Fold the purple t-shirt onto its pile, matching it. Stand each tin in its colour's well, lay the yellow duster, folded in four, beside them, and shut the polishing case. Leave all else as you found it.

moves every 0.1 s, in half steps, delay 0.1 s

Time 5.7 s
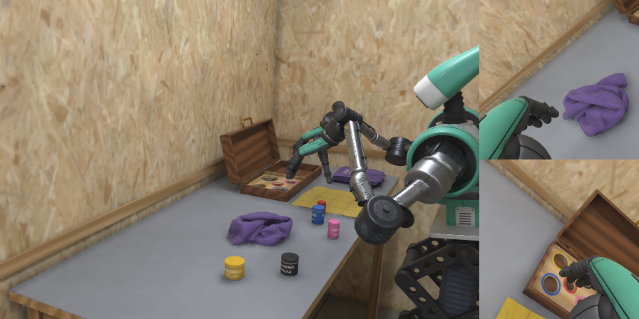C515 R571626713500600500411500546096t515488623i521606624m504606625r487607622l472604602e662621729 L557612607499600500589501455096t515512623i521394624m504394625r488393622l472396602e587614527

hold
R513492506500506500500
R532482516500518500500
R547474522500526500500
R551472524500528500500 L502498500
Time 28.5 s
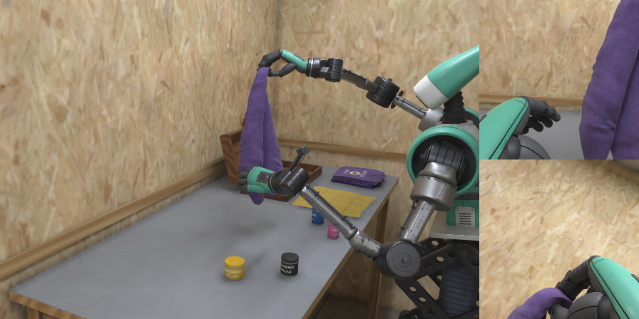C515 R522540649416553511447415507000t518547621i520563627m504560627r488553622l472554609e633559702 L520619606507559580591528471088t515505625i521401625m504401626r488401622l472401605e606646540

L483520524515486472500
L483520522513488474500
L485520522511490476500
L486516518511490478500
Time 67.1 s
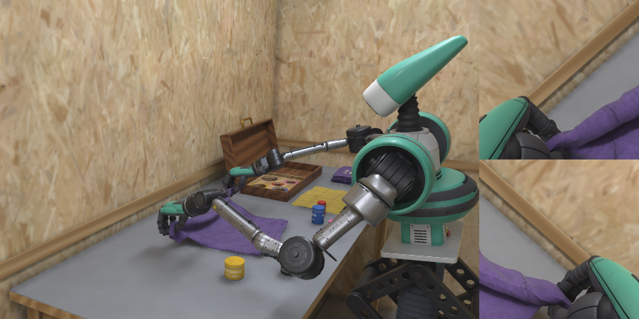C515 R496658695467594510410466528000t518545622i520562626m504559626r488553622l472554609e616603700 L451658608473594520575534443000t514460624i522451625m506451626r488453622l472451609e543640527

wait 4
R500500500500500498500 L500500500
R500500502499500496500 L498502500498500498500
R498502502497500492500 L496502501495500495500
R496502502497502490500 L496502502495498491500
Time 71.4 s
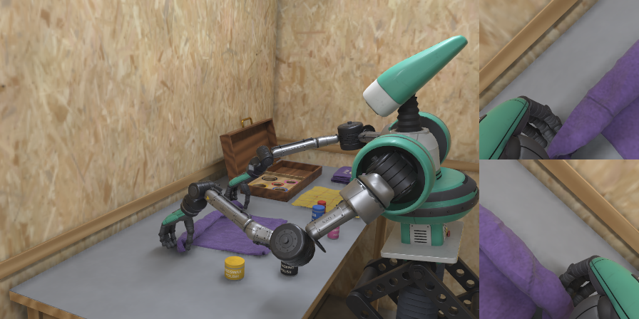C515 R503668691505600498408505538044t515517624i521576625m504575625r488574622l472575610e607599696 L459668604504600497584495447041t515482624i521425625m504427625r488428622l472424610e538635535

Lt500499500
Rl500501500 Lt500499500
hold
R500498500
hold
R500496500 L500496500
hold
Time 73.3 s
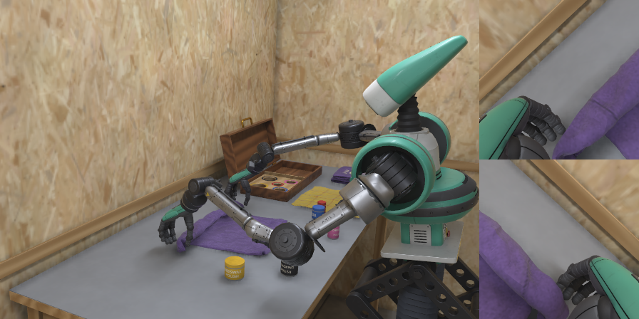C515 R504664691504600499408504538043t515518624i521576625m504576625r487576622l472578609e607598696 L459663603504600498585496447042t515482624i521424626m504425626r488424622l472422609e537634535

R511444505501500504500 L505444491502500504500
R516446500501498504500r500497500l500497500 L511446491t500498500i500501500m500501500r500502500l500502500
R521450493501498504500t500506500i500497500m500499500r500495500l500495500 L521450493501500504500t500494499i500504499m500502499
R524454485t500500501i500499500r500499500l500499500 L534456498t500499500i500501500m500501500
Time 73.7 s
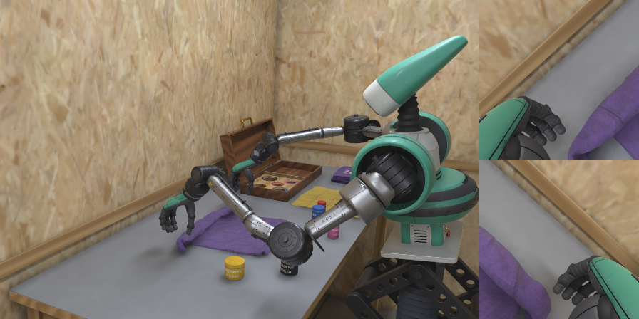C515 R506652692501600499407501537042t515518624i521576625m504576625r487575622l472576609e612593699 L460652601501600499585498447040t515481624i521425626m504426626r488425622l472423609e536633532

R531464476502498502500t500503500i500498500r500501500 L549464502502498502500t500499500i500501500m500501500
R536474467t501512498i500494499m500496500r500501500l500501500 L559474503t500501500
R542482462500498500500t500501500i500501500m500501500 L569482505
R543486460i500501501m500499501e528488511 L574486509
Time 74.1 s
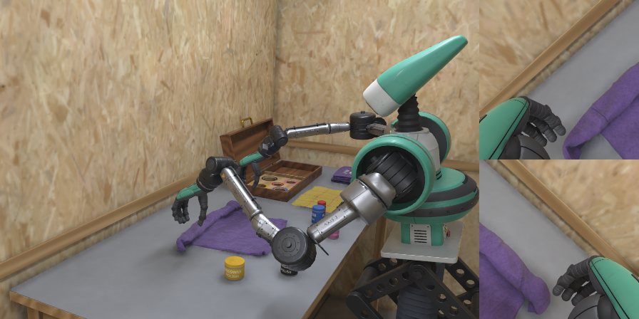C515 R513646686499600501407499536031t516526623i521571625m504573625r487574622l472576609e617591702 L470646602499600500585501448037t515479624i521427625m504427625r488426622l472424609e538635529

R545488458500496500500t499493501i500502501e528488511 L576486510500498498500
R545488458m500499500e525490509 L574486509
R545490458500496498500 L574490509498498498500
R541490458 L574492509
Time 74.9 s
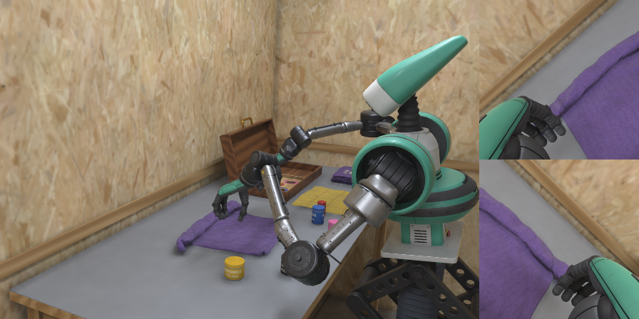C515 R530644670499600500405499532038t515520624i521573626m504573625r487574622l472575609e628589705 L501644604499600500587501450037t515479624i521427625m504427625r488426622l472424609e545642525

R536536467 L564536500
R532538470500496500500 L560538498
R529536474e508508501 L554534497500498500500
R524528479 L544528496
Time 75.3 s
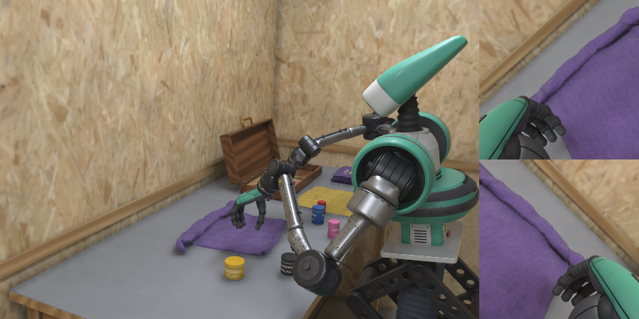C515 R538651663499600500405499530038t515520624i521573626m504573625r487574622l472575609e630592706 L514651604500600500587500451037t515479624i521427625m504427625r488426622l472424609e552646521

R516520486 L530520498
R509512491 L516512500
R503504496500498498500
L502500500
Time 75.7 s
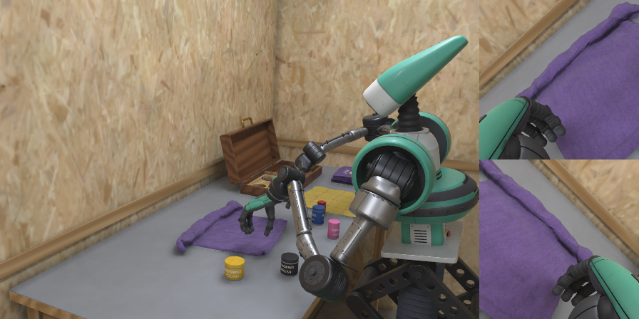C515 R541655660500600500405500530038t515520624i521573626m504573625r487574622l472575609e631593706 L519655604500600500587500451037t515479624i521427625m504427625r488426622l472424609e556648518

R500500500500500500500
hold
hold
Le487488492
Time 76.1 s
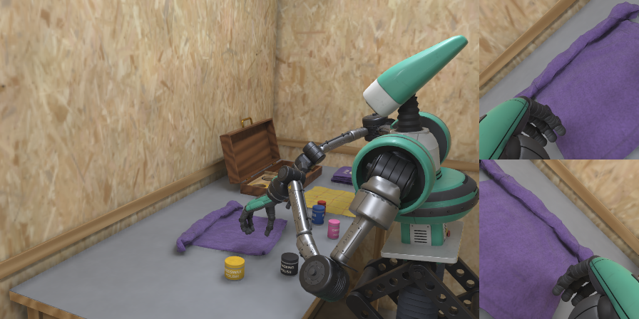C515 R541655660500600500404500530038t515520624i521573626m504573625r487574622l472575609e631593706 L519655604500600500587500451037t515479624i521427625m504427625r488426622l472424609e556649518

Le465466476
Le447446464
R500498500 Le443436463
Le447432466
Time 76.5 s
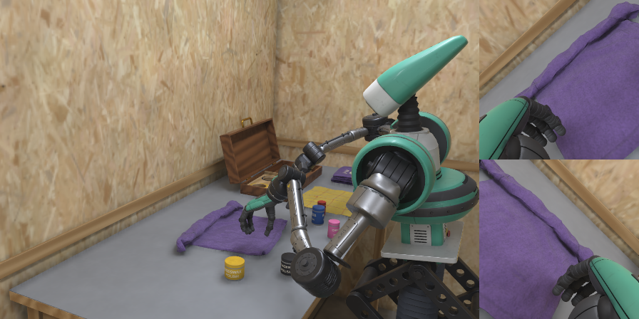C515 R541655660500600500404500530038t515520624i521573626m504573625r487574622l472575609e631593706 L519655604499600500587501451037t515479624i521427625m504427625r488426622l472424609e549643514

Le452432472
Le457432477
Le461432483
Le466432486
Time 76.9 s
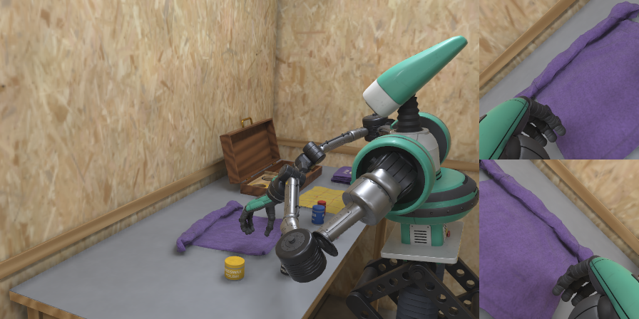C515 R541655660500600500404500529038t515520624i521573626m504573625r487574622l472575609e631593706 L519655604499600500587501451037t515479624i521427625m504427625r488426622l472424609e539629508

L500500500e470434490
Le475438493
hold
hold
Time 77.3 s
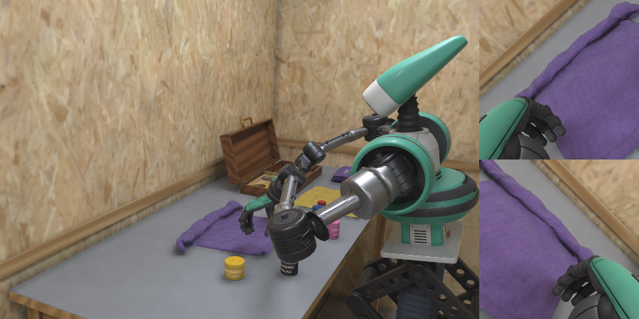C515 R541655660500600500404500530038t515520624i521573626m504573625r487574622l472575609e631593706 L519655604499600500587501452037t515479624i521427625m504427625r488426622l472424609e533615506

hold
R500500500
R500504500 L502504500
R500510500 L502510500
R498520500 L502520498
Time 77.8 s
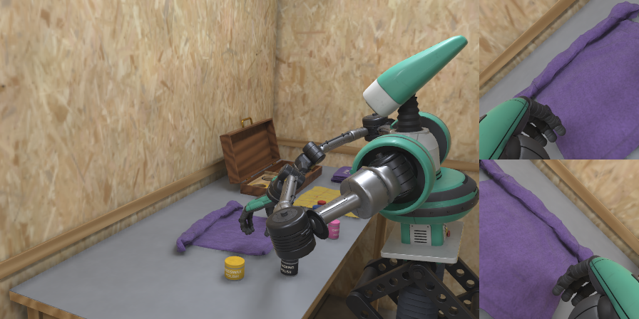C515 R541655660500600500404500529038t515520624i521573626m504573625r487574622l472575609e631593706 L519655604500600500587500451037t515479624i521427625m504427625r488426622l472424609e533614506

R498528500 L504528498e502502498
R498538500 L506538497
R496542501 L506540497
R496540501 L506540497
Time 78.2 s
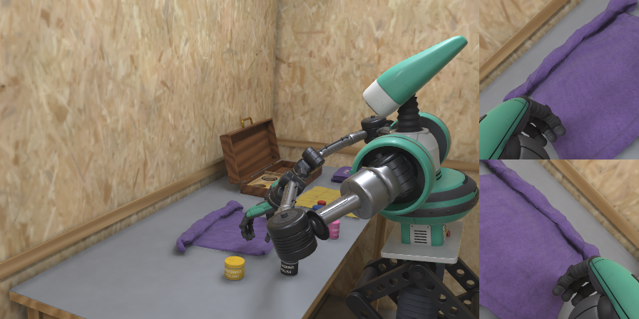C515 R540661660500600500404500529038t515520624i521573626m504573625r487574622l472575609e630596706 L520661603499600500587501451037t515479624i521427625m504427625r488426622l472424609e533615505

R498534498 L504534498
R498524500 L504524498
R498514500 L502514500
R500506500 L500506500
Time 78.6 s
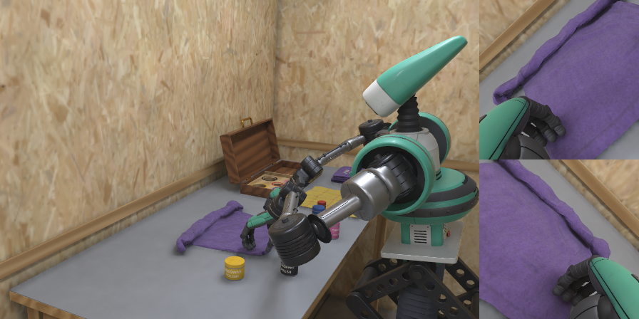C515 R540667660500600500404500529038t515520624i521573626m504573625r487574622l472575609e629599705 L521668603500600500587500451037t515479624i521427625m504427625r488426622l472424609e535618505

hold
hold
hold
R500500500 L502500500
R500502500 L502502500
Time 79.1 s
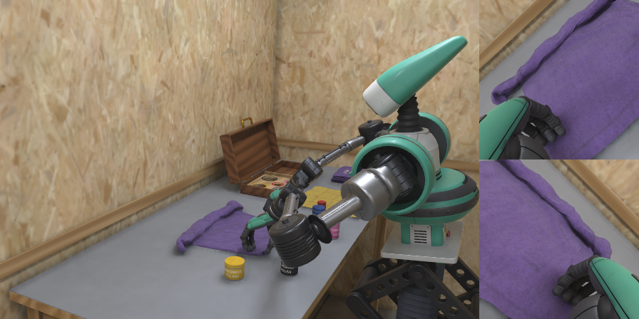C515 R539669660500600500404500529038t515520624i521573626m504573625r487574622l472575609e629599705 L521669603500600500587501451037t515479624i521427625m504427625r488426622l472424609e535618505

R500506500 L500506500
R500506500 L500506500
R500506500 L500506500
R500504500
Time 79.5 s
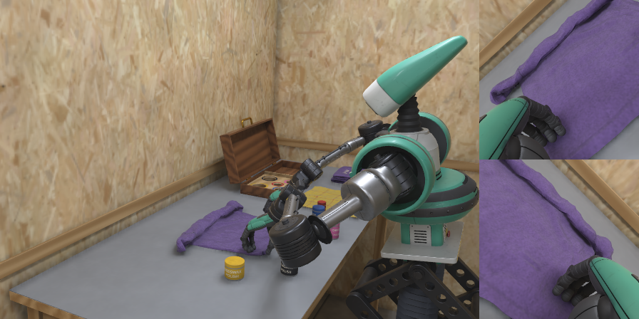C515 R539670660500600500404500529038t515520624i521573626m504573625r487574622l472575609e629600705 L521670603500600500587501451037t515479624i521427625m504427625r488426622l472424609e535618505

R500506500 L500504500
R500506500 L500506500
R500506500
hold
Rt500503500i500498500r500495500l500496500 Lr500504500l500504500
Rt501511498i500495499m500498500r500494500l500494500 Lt501492499i500504500m500502500r500506500l500506500
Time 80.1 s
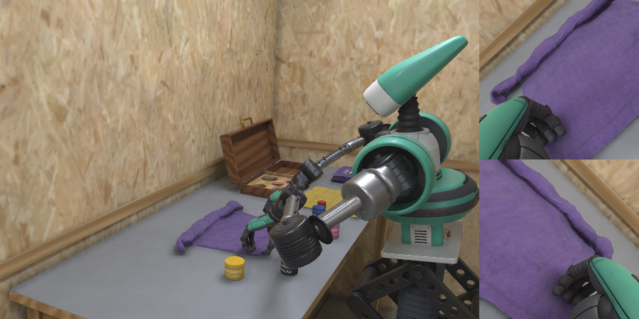C515 R539670660499600500404499530037t515520624i521572625m504573625r487574622l472575609e629600705 L521670603499600501587501451037t515479624i521427625m504427625r488426622l472424609e535618505

Rt502518496i500491498m500496499 Lt501483497i500509499m500504499
Rt502518496i500490498m500495499r500497500l500497500 Lt502479495i500512498m500506499l500504500
R502506500t501518495i500489498m500494499r500497500l500497500 Lt502477492i499514496m501508498r500503500l500504500
Rt500510497m500495500r500496500l500496500 Lt501487496i500510498m500507499r500505500l500505500
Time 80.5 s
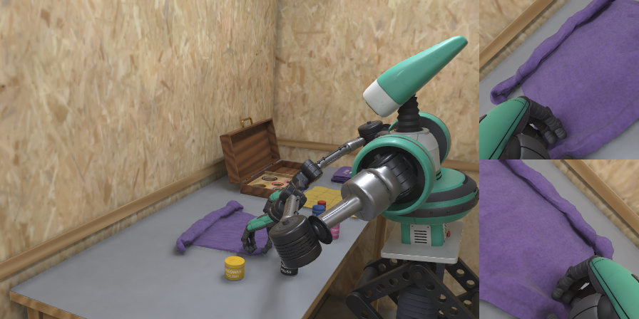C515 R539670660499600500404499530016t516536621i521565624m504569624r487568622l472570609e629600705 L520670603499600501587501451017t516465622i521434624m504431624r488432622l472430609e535618505

Rt500502500r500495500l500495500 Lt499499501i500503500m500504500r500505500l500505500
Rt499496502i500499500r500496500l500496500 Lt499506503i500501501m500501501r500504500
R502506500t499494503i500500501r500496500l500496500 L502504500t499506503m500501501r500504500l500504500
Rt499493503i500501501m500500501 Lt499506503i500500501r500504500
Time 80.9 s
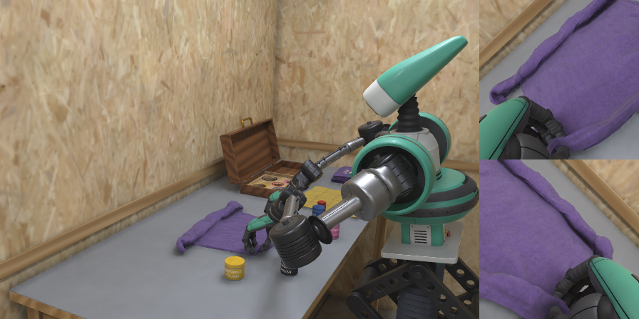C515 R539671660499600500404499530005t516542620i521560623m504564624r487563622l472564609e629600705 L521670603499600501587501451004t517458620i521440624m504437624r488437622l472436609e535618505

Rt499494502i500502501 L502506498t499505502i500499501l500503500
Rt500495501i500502501r500498500l501498500 Lt499504502m500500501r500503500l501502500
Rt500496501m500500501r500499500l500499500 Lt500503501r500501500
Rt500495501i500503501m500501501r500503500l500503500 L500506500t500504501i500497501m500498501r499497500l500497500
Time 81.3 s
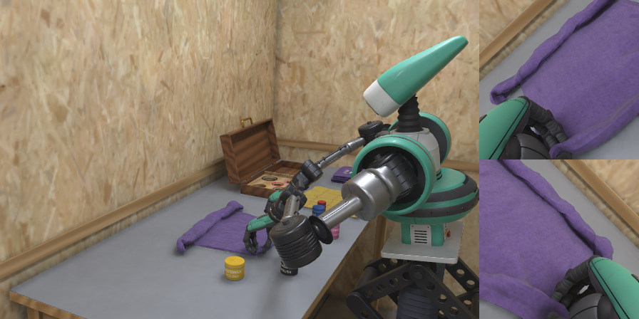C515 R539671660499600500404499529011t515536623i521560624m504564624r488560622l472562609e629600705 L521670603499600501587501451010t515464623i521440625m504438624r488441622l472439609e535618505

Rt500494501i500505501m500502501r500506500l500506500 Lt500506501i500495501m500497501r500493500l500493500
Rt500494501i500506501r500507500l500507500 Lt500506501m500496501r500492500l500492500
Rt500494501i501506501m500502501 L500504498i501494501m500496501l500495500
R502506500t500495501i501506501m500502501 Lt500503500i501494501m500496501
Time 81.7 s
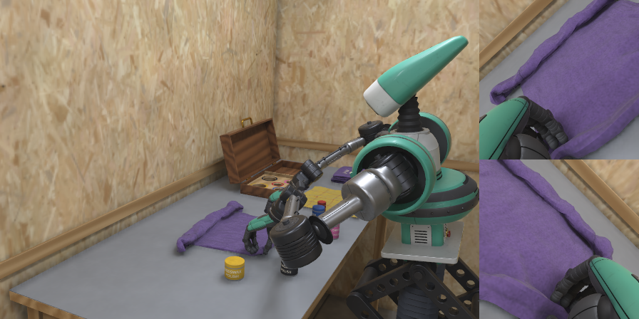C515 R539670660499600500404499529017t515531623i521562624m504564624r487564622l472566609e629600705 L521670603499600501587501451017t515470624i520438625m504437625r488436622l473433609e535619505

Rt499495501m500503501 Li501494501m500496501
Ri500505501 Li500494501m500496501
Rt500499501i500503501m500501501r500496500l500497500 Lt500496499i500498500m500499500r500505500l500505500
R500506502t501509498i500498500m500498500r500495500l500495500 Lt500491498i500502500m500501500r500506500l500506500
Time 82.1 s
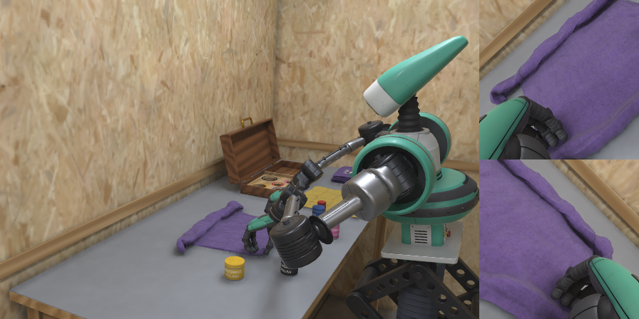C515 R539670660499600500404499529024t515528624i521566625m504566625r487567622l472569609e629600705 L521670603499600501587501451023t515473624i521435625m504434625r488433622l472432609e535618505

Rt502518495i500492498m500496499 Lt500498499i500499500m500499500r500503500l500503500
Rt502525492i499488497m500494498 Lt501493498i500503499m500501500r500502500l500501500
Rt501516494i499491497r500498500l500498500 Lt501487496i499507498m500503499
Rt500506498i500495499r500498500 L500504500t502482494i499509498m500504499l500501500
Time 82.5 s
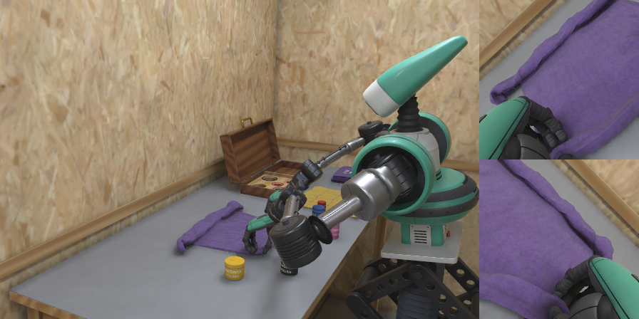C515 R539671661499600500404499529002t516544620i521560624m504562624r487562622l472564609e629600705 L521670603499600501587501451015t515466623i521436624m504436624r488438622l472436609e535618505

Rt500502500i500497500r500497500l500498500 L500504500
Rt500498501i500499500m500500501 L500504500t501494498m500502500r500501500l500502500
R502506500t499496501l501498500 Lt500498500i500503500r500502500
Rt499496502i500500501r500499500l501498500 Lt500501501i500501500m500500501l500502500
Rt500499500i500499500m500499500r500499500 L500506500t500496499i500504499m500502500r500502500
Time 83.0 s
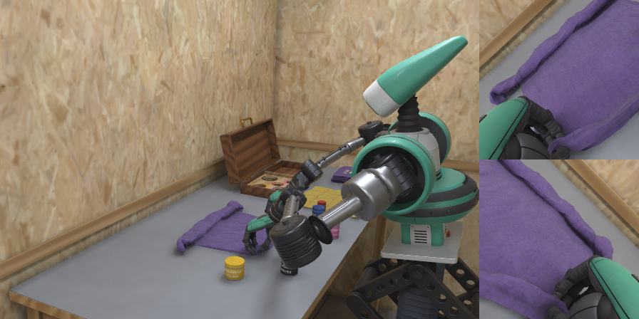C515 R539670660499600500404499529004t516541621i521560624m504561624r488559622l472561609e629600705 L521670603499600501587501451003t516457621i520441624m504438624r488440622l472438609e535619505

Rt500504499i500498500m500498500l500499500 Lt500496499l500502500
Rt501511496i500494498m500496499r500499500l500499500 Lt501489496i500508498m500504499
Rt502516494i500491498m500495499 Lt502484493i500510497m500505499r500501500
Rt503521490i499488496m501494498 L502504498t502480490i500513495m500507498
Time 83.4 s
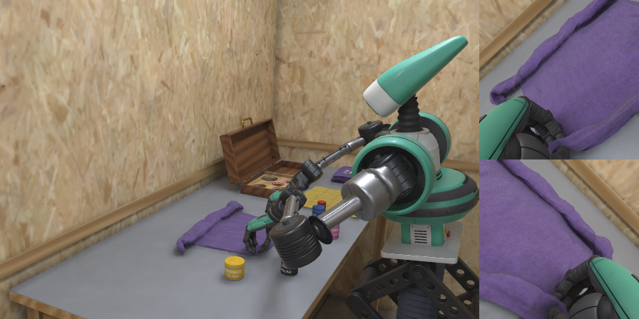C515 R539670660499600500404499529003t516542622i521559624m504559624r488558622l473560609e629600705 L520670603499600501587501451002t516457621i520441624m504439624r488442622l472440609e535619505

Rt503523489i499486495m501493498r500499500l500499500 Lt503478489i500514495r500502500l500501500
Rt503523488r500498500 Lm501507498
Rt503524488i500485494m500493497l500498500 L500506500t502477489i499515495l500502500
Rm500492497r500498500 Lt502477488i499516494r500501500
Ri499484494 Lm500507497r500502500l500502500
Rt503524487l500499500 L500504500t502476488i499517494m500508497
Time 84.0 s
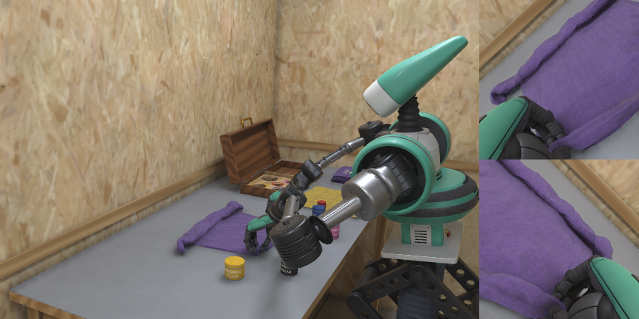C515 R539670661499600500404499529001t516543622i522559624m504558624r488555622l473557609e629600705 L521670603499600501587501451000t517457622i521441625m505442624r488444622l472442609e535618505

hold
Rt503525487 L500506500
Lt502475487i498518493m500508497r500501500l500501500
Rm500492497r500499500 Lt502474487
Ri500483494l500499500 L500506500498500498500r500501500
Rm501491497 Lr500501500l500501500
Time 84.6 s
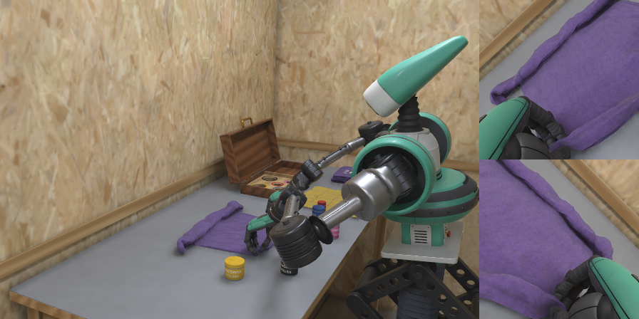C515 R539670660499600500404499529001t516543622i520559625m504558624r488555622l473556609e629600705 L521670603499600501587501451000t517457622i521441625m504443625r488446622l472444609e535618505

hold
R502506500t503526487 Lm500509496
Ri499483493m500491496r500499500
Lr500501499
Rl500499500
hold
Lt503474486
hold
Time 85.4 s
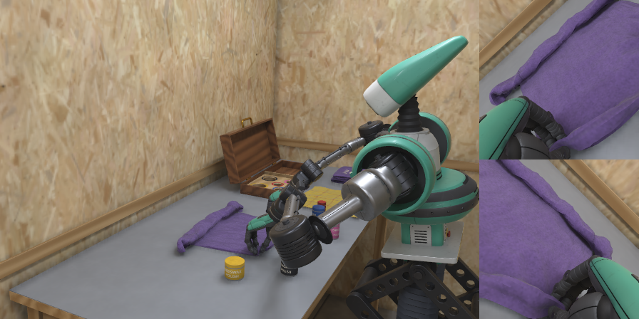C515 R539670661499600500404499530000t517543622i522559625m504558625r488553622l472555609e629600705 L521670603499600500587501451000t516457622i520441625m503443625r488447621l472445609e535619505

R500502500 L498502498
R498496500 L494494499500500500500
R496480502500500500500 L490480501500500502500i500519492
R494462503502500504500 L486464504
R491448505 L483450506502502504500
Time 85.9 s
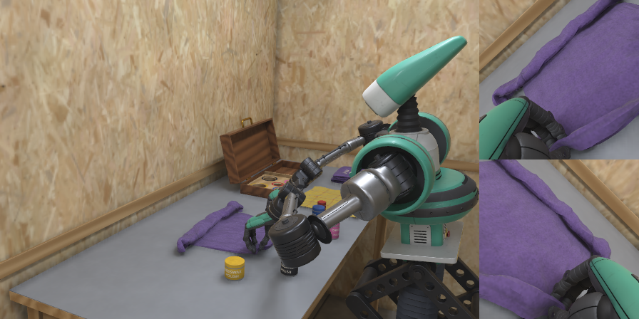C515 R539668661499600500404499530000t517543622i522559625m504558625r488553622l472554609e629600705 L519667603499600500587501451000t517457622i522441625m503443625r488447621l472445609e535618505

R489442505501500504500 L479444507503502506500l500501500
R485442508501500506500 L475442509503502506500
R481444508503500508500e500476502 L473444510503502506500
R477446511503500508500 L467446512505502507500
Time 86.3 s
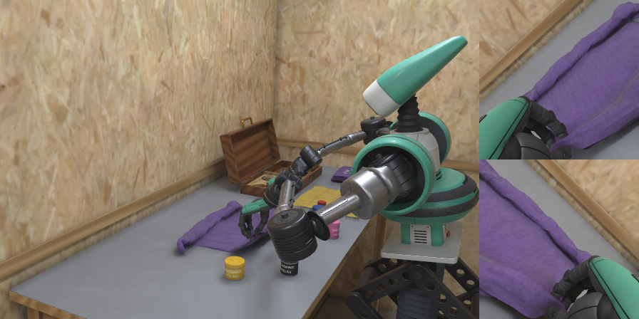C515 R536656662495600501405495530000t517543622i522559625m504558625r488553622l472554609e630596706 L515656605495600502586505450000t518457622i524441625m503443625r488447621l472446609e533615505

R473446511503500508500 L466448514505502509500
R472450514503500510500 L466452514505502509500
R472450514503500510500t503526486 L464452515505502509500e491480507
R472452514503500510500 L464452515507502509500
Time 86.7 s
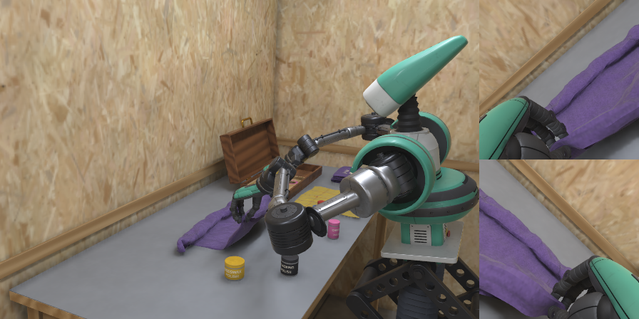C515 R530645665489599504405488529000t517543622i523559625m504558625r488553622l472554609e629592706 L507645608489599506585512449000t518457622i524441625m503443625r488447621l472446609e531612507

R470450514503500510500 L464450517507502509500
R472452516503502510500 L464452517505502509500
R472450516504502512500 L464450515505502509500
R472452516504500512500 L464450515505502509500
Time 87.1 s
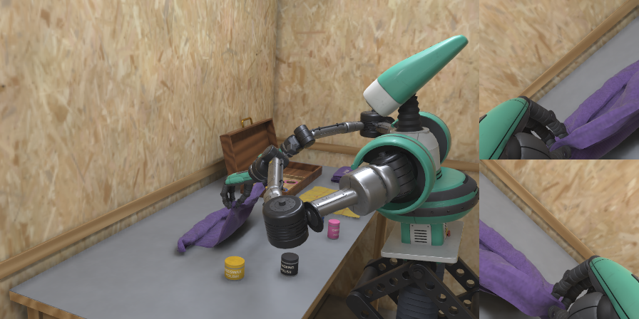C515 R524635668482598506406481530000t517543622i523559625m504558625r488553622l472554609e628590705 L500635611483598510583520449000t518457622i524441625m503443625r488447621l472446609e529608509

R470450514504500512500 L464450515505502509500
R470450514503500510500e490482497 L464450515505502509500
R470450514503500510500e490480497 L464452515505502509500
R472450514503502510500m501490496 L464452515507502509500
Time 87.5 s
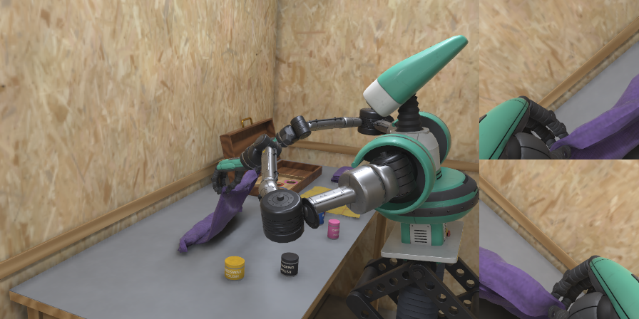C515 R518626671476597508408475529000t517543622i523559625m503558625r488553622l472554609e626587705 L493626614478597514581526448000t518457622i524441625m503443625r488447621l472446609e528606511

R472450514504502512500 L466450516507502509500e491482511
R472450514504500512500 L466450514507502509500
R470450514504500512500i497482493 L466450514505502509500
R470450514504502512500 L466450514507502511500
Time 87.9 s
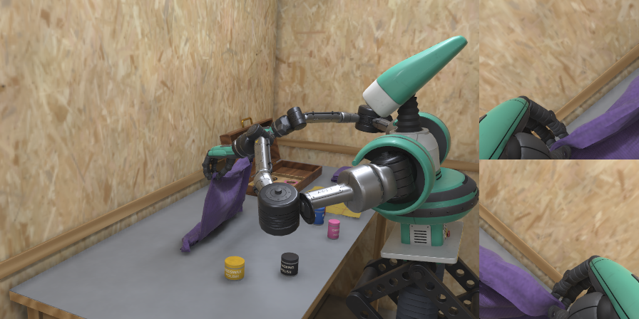C515 R511615674468594511410466529000t517543622i522559625m504558626r488553622l472554609e624584704 L484615618472594519579534448000t518457622i524441625m503443625r488447621l472446609e526603514

R470450514504502512500 L466450516507502511500
R470450514504500512500t503526486r500499500 L466448514507500511500
R470450516504500512500e487486494 L466448514507500511500i496519492
R472450516504500512500e489480493 L466450514507502511500
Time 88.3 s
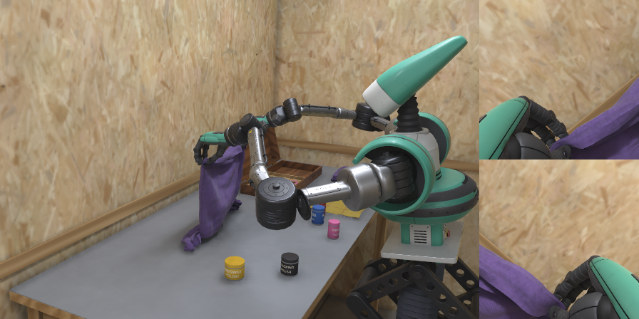C515 R504604678461591514414459529000t515543622i519559625m504557625r488552622l472554609e621582703 L477604622465591524575542450000t518456622i524441626m503443625r488447621l472446609e525601518

R472448514504502512500e485484492 L466450514507502509500
R470450514504502512500e483492492 L468450514507502509500
R470448514504500514500e485488492 L468448516507502511500
R470448516504500512500e485490492 L468450516505500511500
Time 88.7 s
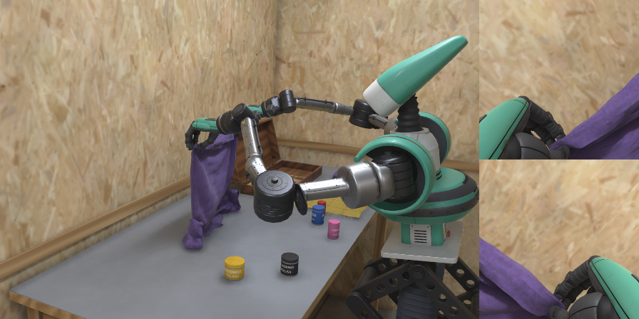C515 R497594681454587516417451528000t515544622i519559626m504557625r488552622l472554609e618579701 L470594625460587528572549451000t516456622i520440625m503443625r488447621l472446609e523598521

R472448514504500512500e483488490 L468446514505500509500
R472448514504500512500 L470448514507500509500
R472444514504500512500 L470444514507500509500
R472446514503500510500 L472448514507500509500
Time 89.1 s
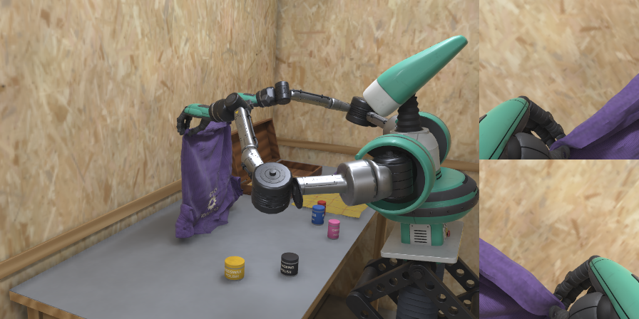C515 R492584684448583518421445527000t515544622i519559626m504557625r488552622l472554609e614577700 L463584628455583532568555452000t516456622i520440626m503443625r488447621l472446609e522595526

R472446514503502510500 L472446514505500509500
R472446514503502510500 L472446514505500509500
R473446513504500512500i501481492 L472444514507500509500
R475450513503500510500e484484486 L475450513507500509500
